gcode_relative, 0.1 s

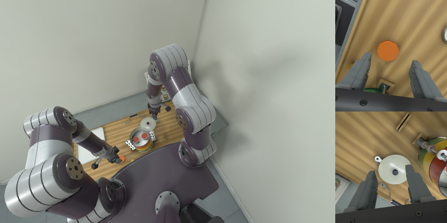R 390 -143 215, -1 1 -100, -72 70 1, 49. L 286 201 85, -1 0 -100, 96 29 -1, 66. Base. Camera 4 -31 886, 47 -24 -85, -45 -89 0

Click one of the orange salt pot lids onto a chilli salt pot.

T1 G91 G1 X11.3 Y-19.9 Z-7.8 A0.1 B0.0 C-6.1 S48.7
T2 G91 G1 X-1.4 Y-0.4 Z-4.8 A0.1 B0.2 C-2.5 S65.9
